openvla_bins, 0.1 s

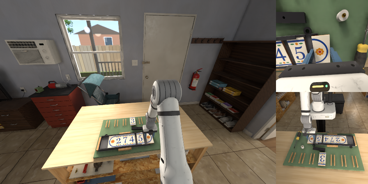R 97 383 791, 0 88 47, 99 -6 11, 54. Camera 749, 0 -88 -48

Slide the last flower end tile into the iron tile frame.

123 129 127 128 128 128 105
